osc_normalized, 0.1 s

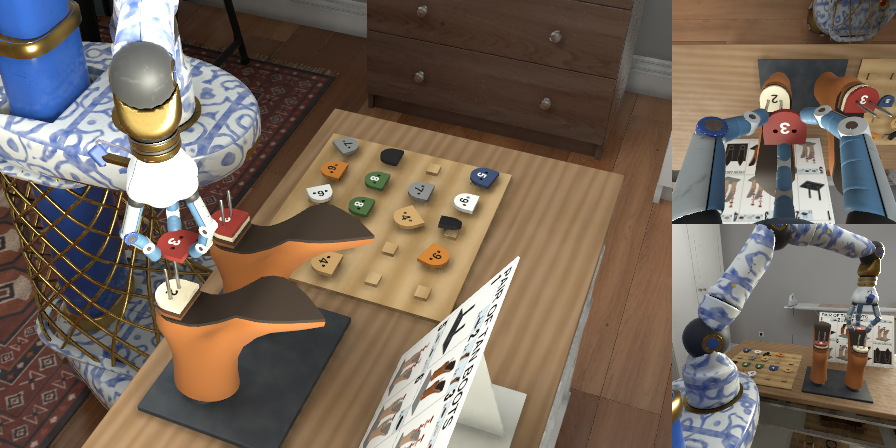R 362 -435 285, 1 0 -100, 54 84 1, 42, tips 0 -28 146, 26 14 146, -25 15 146. Base. Camera 882 -1193 1100, -27 70 -66, 94 35 -2

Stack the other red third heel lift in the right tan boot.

[-0.014, -0.024, -0.017, 0.000, 0.000, 0.000, 0.61, 0.000, 0.000, 0.000, 0.000, 0.000, 0.000, 0.000, 0.000, 0.000, 0.000, 0.000, 0.000]
